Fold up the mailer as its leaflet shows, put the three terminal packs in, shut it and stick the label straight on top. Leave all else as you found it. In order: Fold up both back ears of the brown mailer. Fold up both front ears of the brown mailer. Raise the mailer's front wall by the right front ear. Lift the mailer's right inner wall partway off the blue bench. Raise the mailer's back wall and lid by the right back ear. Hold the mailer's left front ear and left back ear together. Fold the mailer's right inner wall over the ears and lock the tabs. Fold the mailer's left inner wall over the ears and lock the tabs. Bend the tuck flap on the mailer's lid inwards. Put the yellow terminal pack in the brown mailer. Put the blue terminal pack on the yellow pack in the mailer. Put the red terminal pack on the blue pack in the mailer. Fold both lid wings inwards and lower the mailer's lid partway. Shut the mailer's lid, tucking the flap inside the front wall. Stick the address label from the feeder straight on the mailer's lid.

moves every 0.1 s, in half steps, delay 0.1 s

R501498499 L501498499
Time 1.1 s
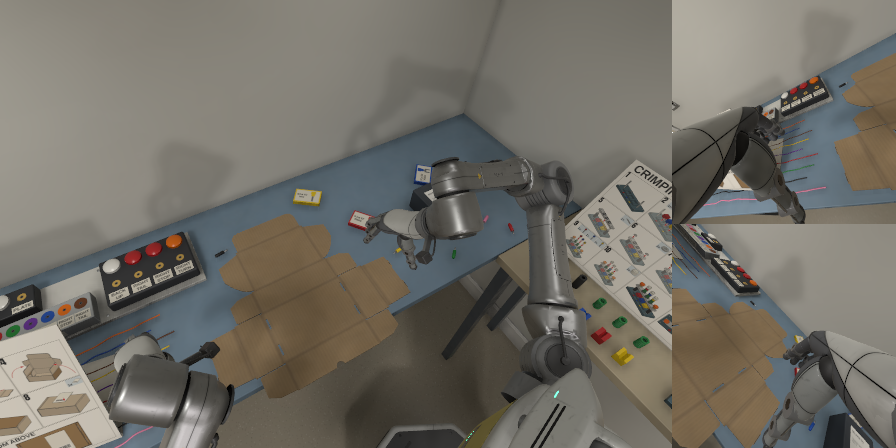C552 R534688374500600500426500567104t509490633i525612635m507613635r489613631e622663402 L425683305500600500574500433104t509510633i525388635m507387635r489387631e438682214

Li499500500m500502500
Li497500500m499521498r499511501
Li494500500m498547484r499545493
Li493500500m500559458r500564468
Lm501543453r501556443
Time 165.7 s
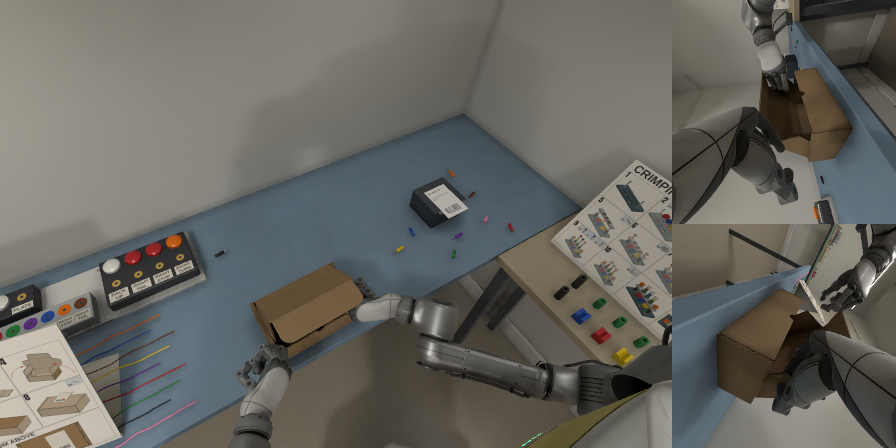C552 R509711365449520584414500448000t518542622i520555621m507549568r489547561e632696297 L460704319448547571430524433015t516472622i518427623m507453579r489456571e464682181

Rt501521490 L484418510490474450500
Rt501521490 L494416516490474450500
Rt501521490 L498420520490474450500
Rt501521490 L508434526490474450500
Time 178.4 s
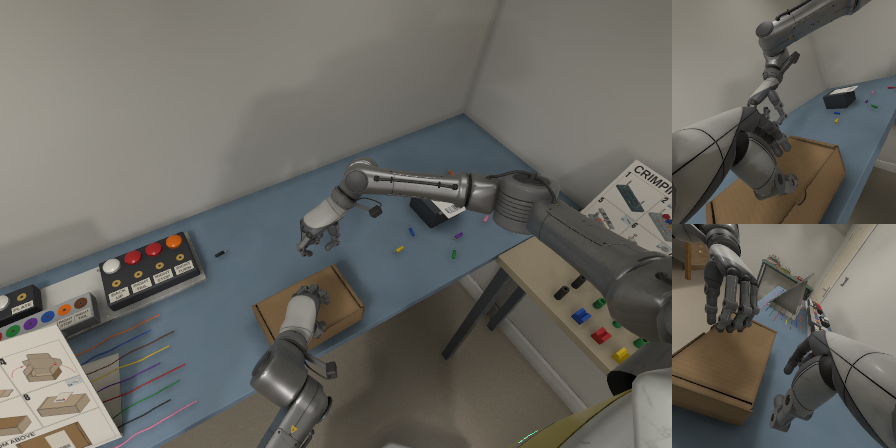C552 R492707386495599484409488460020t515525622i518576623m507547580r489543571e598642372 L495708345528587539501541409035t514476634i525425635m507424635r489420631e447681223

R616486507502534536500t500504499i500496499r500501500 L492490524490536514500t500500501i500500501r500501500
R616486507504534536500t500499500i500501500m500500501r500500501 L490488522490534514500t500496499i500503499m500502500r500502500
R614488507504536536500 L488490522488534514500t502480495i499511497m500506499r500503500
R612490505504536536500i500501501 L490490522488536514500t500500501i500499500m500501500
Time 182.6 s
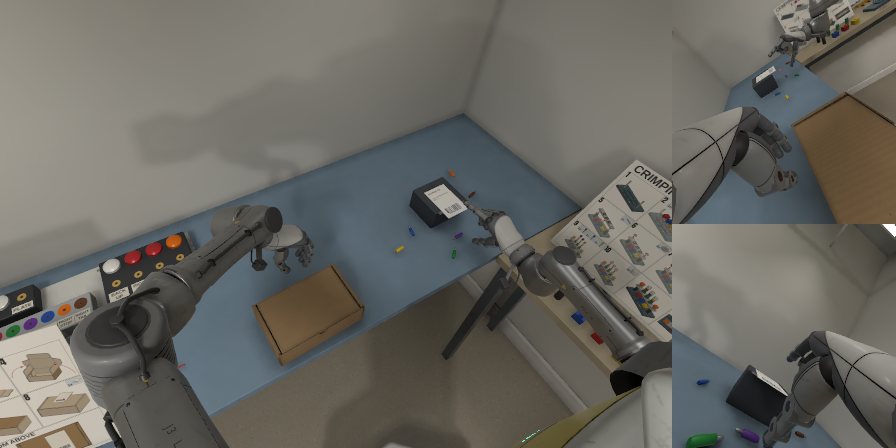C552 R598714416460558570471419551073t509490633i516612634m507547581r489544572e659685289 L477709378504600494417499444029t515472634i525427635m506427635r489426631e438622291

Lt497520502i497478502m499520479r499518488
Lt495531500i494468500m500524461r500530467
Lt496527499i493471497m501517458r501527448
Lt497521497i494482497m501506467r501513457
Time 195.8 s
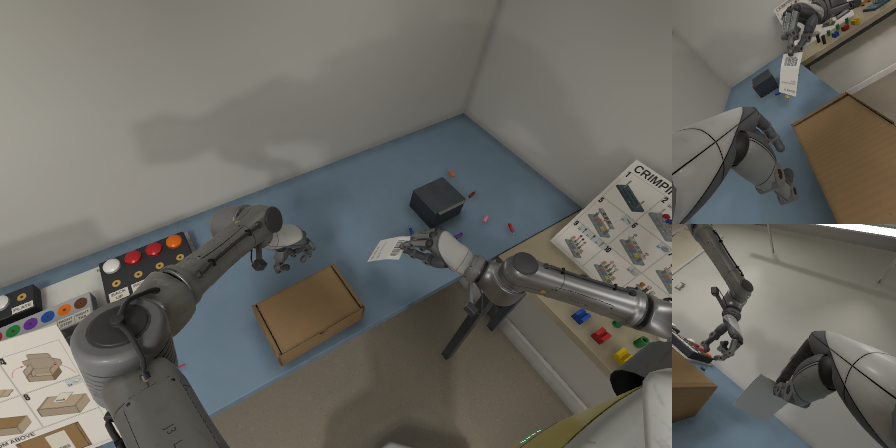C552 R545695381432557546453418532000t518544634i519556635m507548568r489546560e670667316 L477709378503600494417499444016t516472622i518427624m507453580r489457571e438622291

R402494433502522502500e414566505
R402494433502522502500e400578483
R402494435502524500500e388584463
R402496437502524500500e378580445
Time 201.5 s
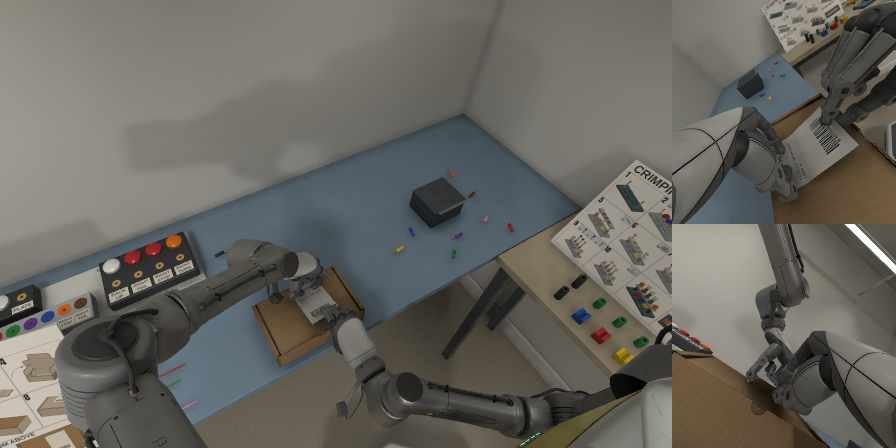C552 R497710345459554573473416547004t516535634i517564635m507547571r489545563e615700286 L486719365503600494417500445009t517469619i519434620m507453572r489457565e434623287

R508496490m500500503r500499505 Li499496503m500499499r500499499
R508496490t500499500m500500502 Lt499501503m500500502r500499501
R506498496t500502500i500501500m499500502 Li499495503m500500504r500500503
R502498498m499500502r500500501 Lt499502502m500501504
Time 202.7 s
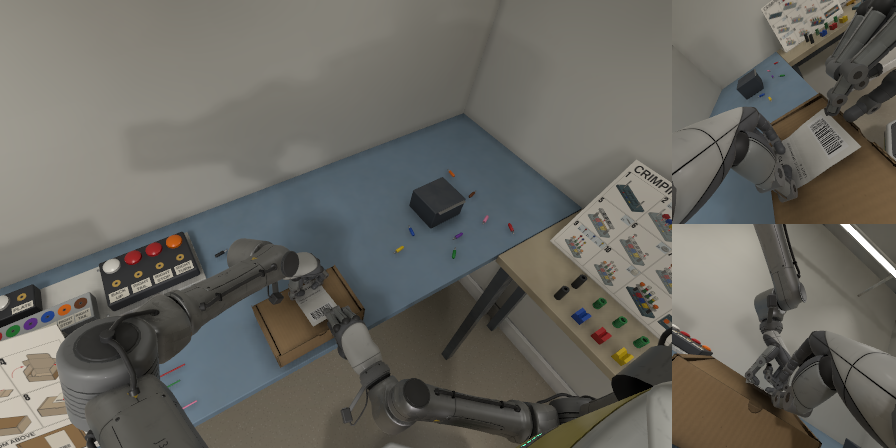C552 R499709342459554573473416547008t516533634i517568636m507546580r489543571e617700283 L486719365503600495417500445008t517468619i519434620m507453577r489456569e435623287

R516496478
R516496480
R510496488
hold
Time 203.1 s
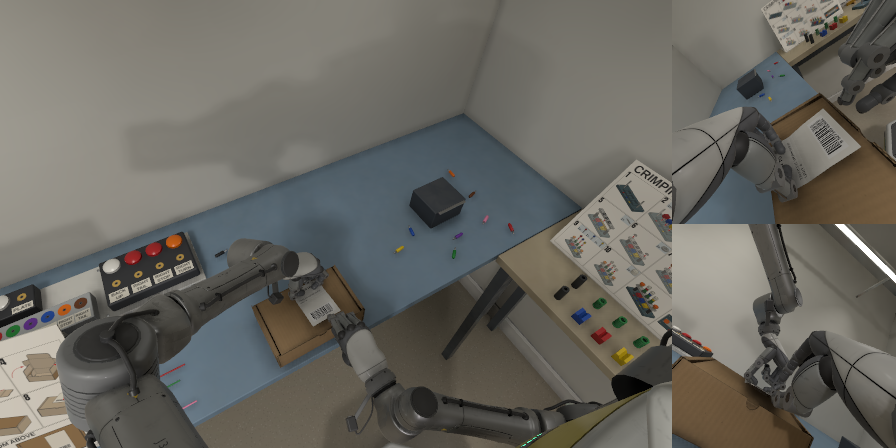C552 R502708337459554573473416547008t516533634i517568636m507546580r489543571e620699280 L486719365503600495417500445008t517468619i519434620m507453578r489456569e435623287

hold
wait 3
R500502502
hold
hold
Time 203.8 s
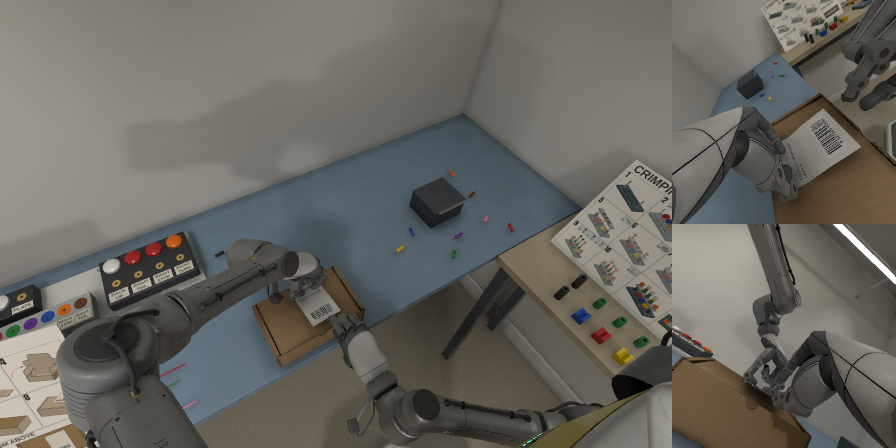C552 R502708337459554573473416547008t516533634i517568636m507546580r489543571e620699280 L486719365503600495417500445008t517468619i519434620m507453578r489456569e435623287

hold
R534484512 L502496496i498493504m500500501r500500501
R566470522t500498500i500502500 L504474490t499505503i498492504
R580464527t499495500i499505500 L520474468500502498500t499506501i499493502m500500502r500500502
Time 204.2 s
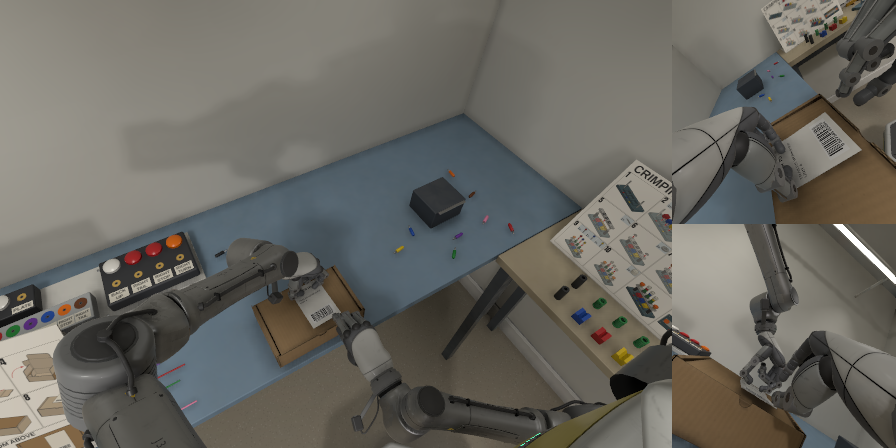C552 R506707339459554573473416547008t516533634i517568636m507546580r489543571e622699280 L486718364503600494417499445012t516470622i518429623m507453579r489456570e434623287

R582466527t499492500i500508500 L532488444500504500500t499504500i499496500e482470488
R580470527t498490500i499511500 L526514454i500498500
R580472531t498489500i500511500 L510530480
R576474535t498488500i499512500 L502528496
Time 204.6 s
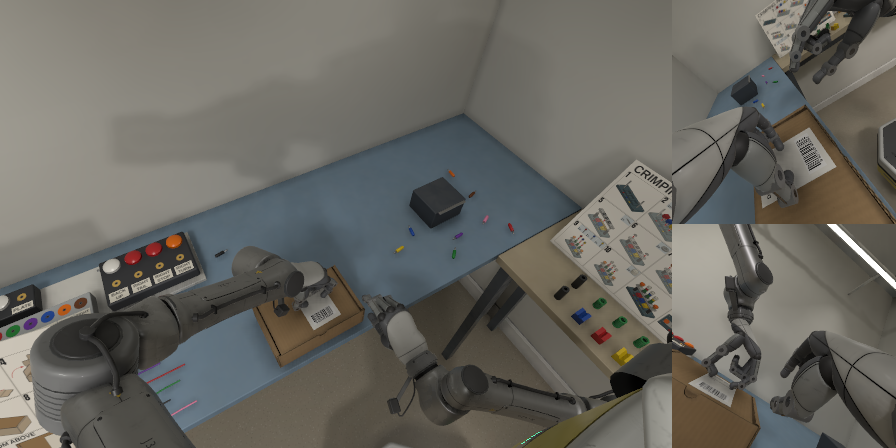C552 R523700345458554573473416547021t514525634i516578636m507547580r489543571e639695283 L490717357503600494416499446019t516475622i517424623m507453580r489456571e431618285

R570478536t498488500i500511500 L500512498
R544488522t498488500i500511500 L498494498t500500501i499498502
R516494508t498489500i500511500 L502480492
Rt498489500i500511500 L518480466
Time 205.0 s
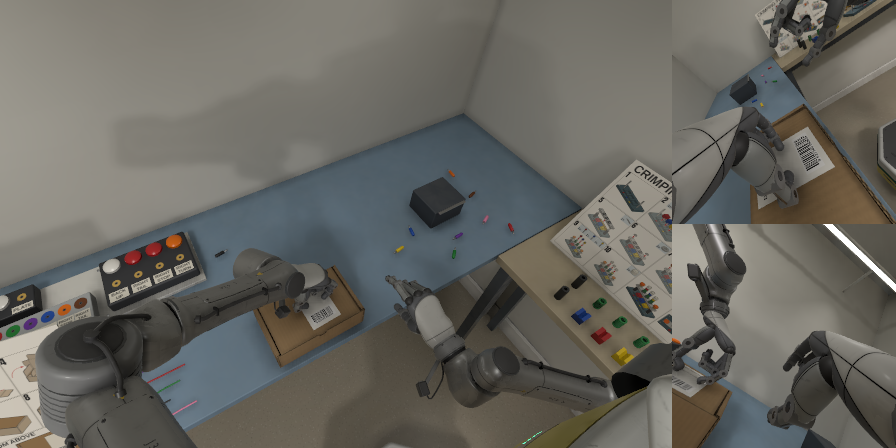C552 R535696351458554573473416547043t512510634i516592636m507547580r489543571e652689288 L490717357503600494416500446020t516475622i517424624m507453580r489456571e431619284

Rt498489500i500511500 L532492442e490466496
Rt498489499i500511499 L526510452
Rt498489499i500511499 L512524478i500500499
Rt499492499i501508499 L504524496
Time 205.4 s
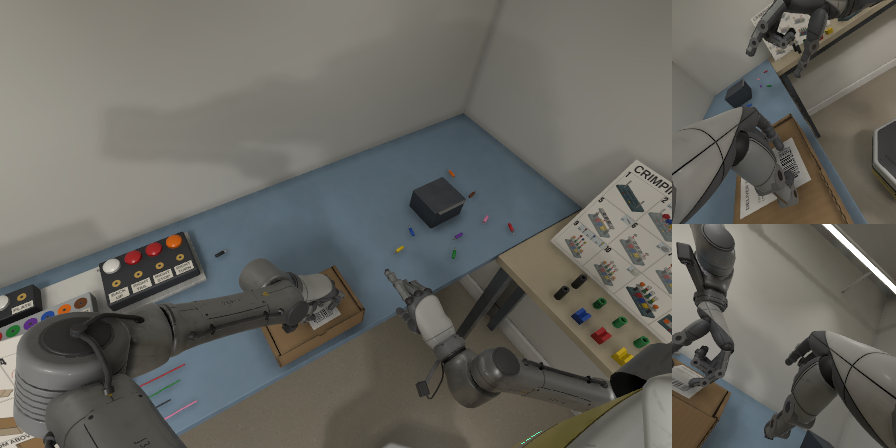C552 R535696350459554573473416547064t510497634i516606635m507547580r489543571e652689287 L495717348503600494416499446020t515475622i517423624m507453580r489456571e429614283

Ri500505499 L500514500
Ri500501500 Li500499501
L498512498
Lt500498500i500500501
R500500500 Lt500495500i500503500m500500498r500500498
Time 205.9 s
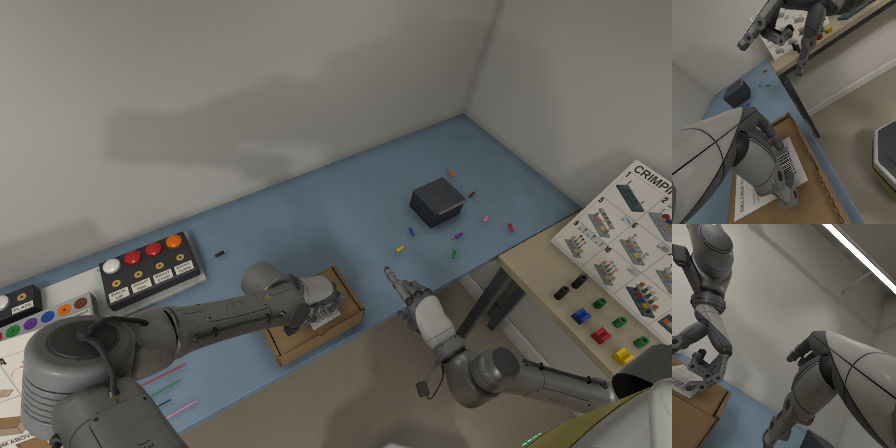C552 R535696350459554573473416547073t509490633i516612634m507547580r489543571e652689287 L495719349503600494416500446020t516475621i518425622m507453580r489456571e430616284

L500508496t500492499i500506499m500500496r500500497
L498492496t500493499r500500497
L494472496t500495500r500500498
L478446498t498505507i499494508
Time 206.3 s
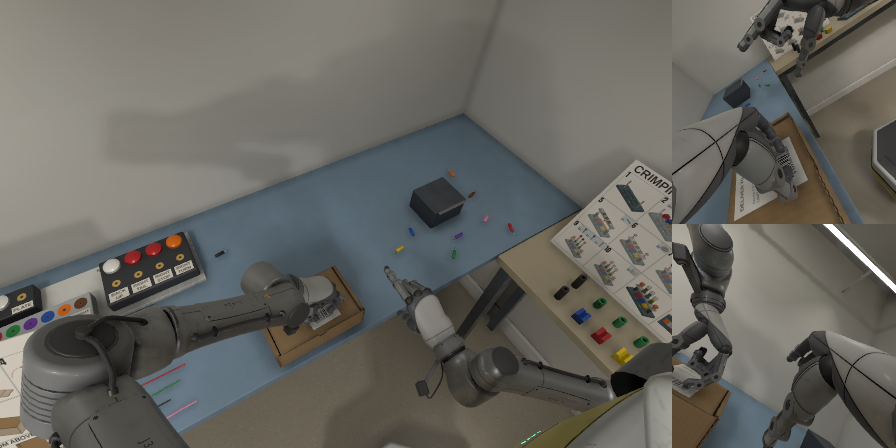C552 R535696351459554573473416547073t509490633i516612634m507547580r489543571e652689287 L495718349503600494416500446011t517469620i518430621m507453576r489456569e430616283

L460436494t495522514i498473515m500500502r500500502
L434446484t492539512i498461512m500500504r500500503e466464458
L418464473t494536505i500470505e462482444
Re498500508 L408474467i501484498e460492436
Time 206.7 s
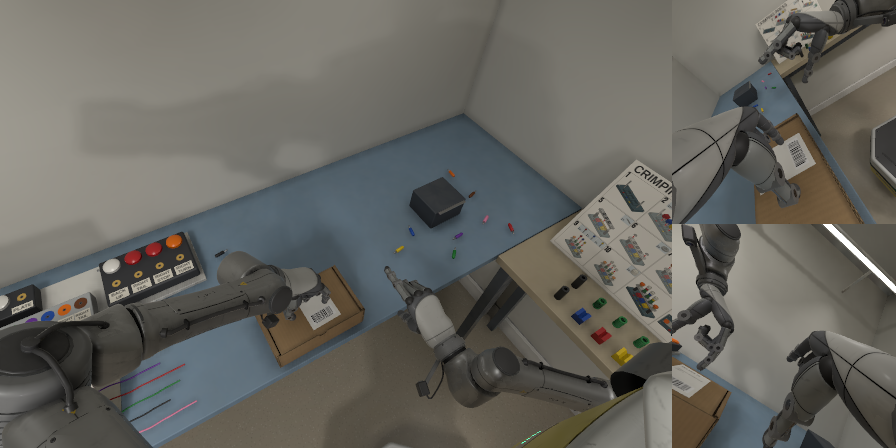C552 R535696351459554573473416547073t509490633i516612634m507547580r489543571e652689287 L487708348503600494416500446042t512488634i516404636m507453578r489456570e424608278

L408476467e464496434
L414478469e470498440
L424478475i500496499e478496452
L450486480
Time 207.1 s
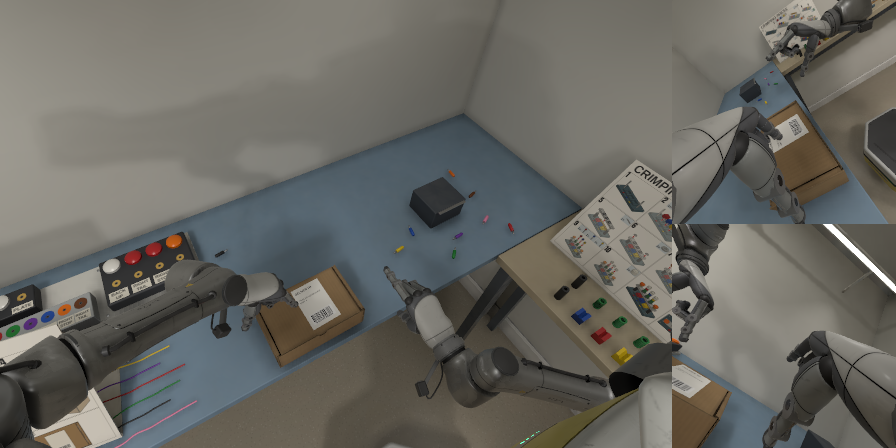C552 R535696351459554573473416547073t509490633i516612634m507547580r489543571e652689288 L465702340504600494416500446071t509510633i517393636m507453580r489456571e416606264

L476490490
L492496496
hold
hold
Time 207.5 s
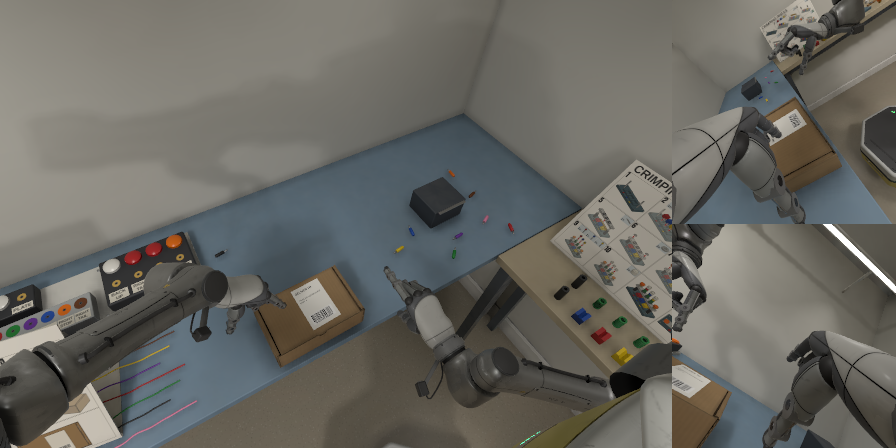C552 R535696351459554573473416547073t509490633i516612634m507547580r489543571e652689288 L460700339504600494416500446073t509510633i517388634m507453580r489456571e414605259

hold
hold
hold
R502498496 L504500500
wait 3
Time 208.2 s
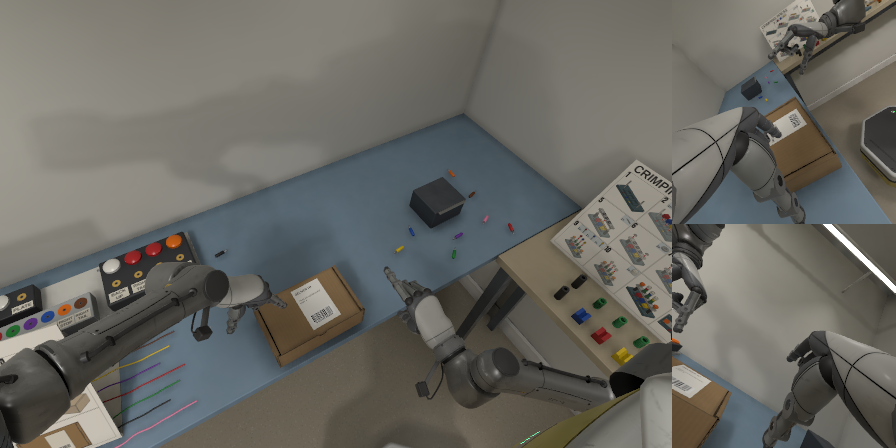C552 R535696350459554573473416547073t509490633i516612634m507547580r489543571e652689288 L460701339503600494416500446073t509510633i517388634m507453580r489456571e414605259

hold
hold
hold
hold
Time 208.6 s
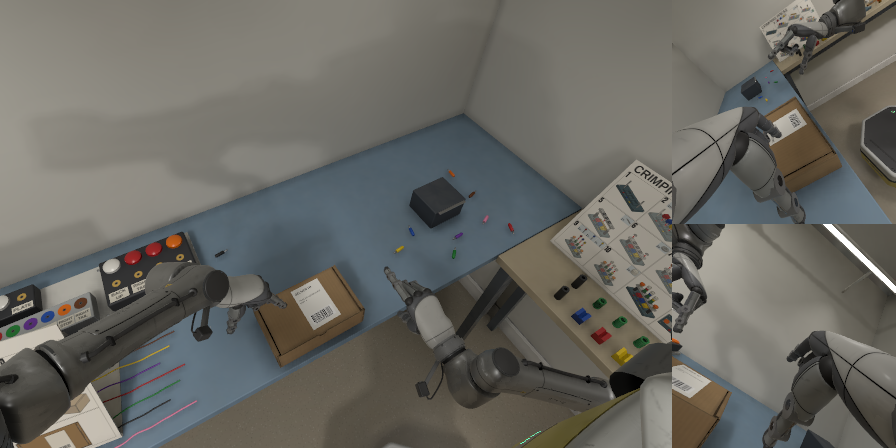C552 R535696350459554573473416547073t509490633i516612634m507547580r489543571e652689288 L460701339503600494416500446073t509510633i517388634m507453580r489456571e414605259

hold
hold
hold
hold
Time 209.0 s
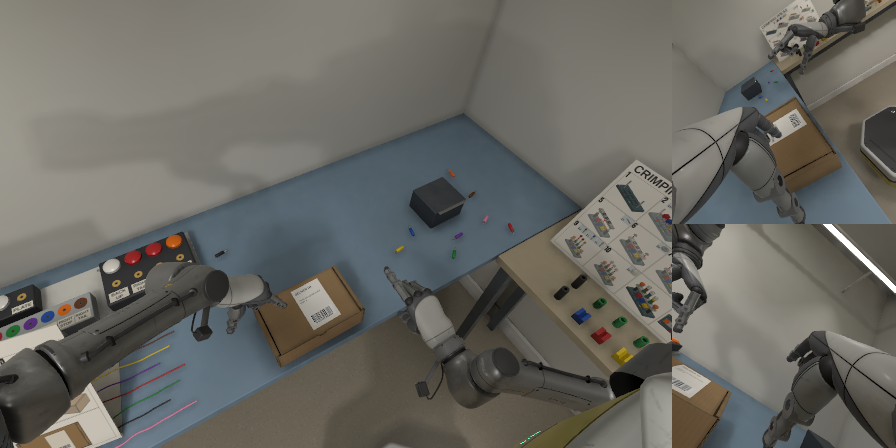C552 R535696350459554573473416547073t509490633i516612634m507547580r489543571e652689288 L460701339503600494416500446073t509510633i517388634m507453580r489456571e414605259

done
